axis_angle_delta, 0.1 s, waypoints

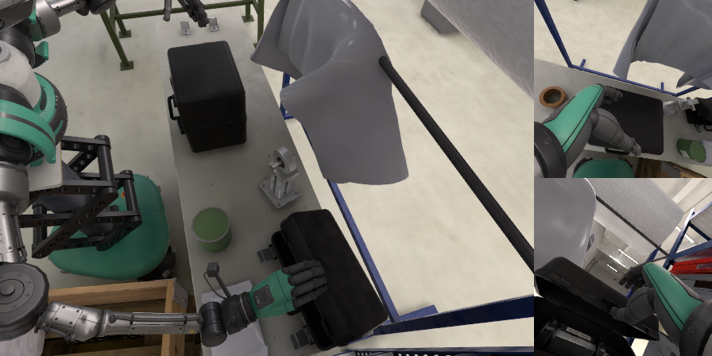R 590 -624 171, 89 0 -46, 46 1 89, 47, tips 15 15 125, 21 77 126, 4 78 125, -13 78 122, -27 80 109. L 536 78 359, -7 -75 -66, -88 -27 39, 96, tips 15 12 123, 21 -106 124, 4 -106 125, -13 -107 122, -28 -104 102. Camera 432 -713 807, 22 47 -86, 93 -38 4

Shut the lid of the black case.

right position: -0.5 0.0 -2.3; rotation: 0.21 0.98 0.01 0.7; gripper: 8.1; thumb: 0.0 -2.1 -0.1; index: 0.0 1.7 0.0; middle: 0.0 1.6 0.0; ring: 0.0 1.6 0.0; little: 0.0 1.2 -0.1
left position: 0.0 0.0 0.0
